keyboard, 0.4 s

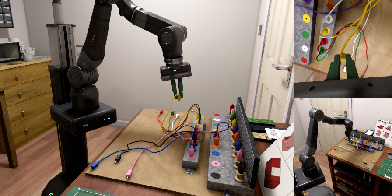R 124 253 847, 17 98 4, -98 18 -6, 11. Camera 407, 0 30 95, 100 0 0

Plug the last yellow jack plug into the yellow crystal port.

> d59 r7 s44 k16 q6 x11
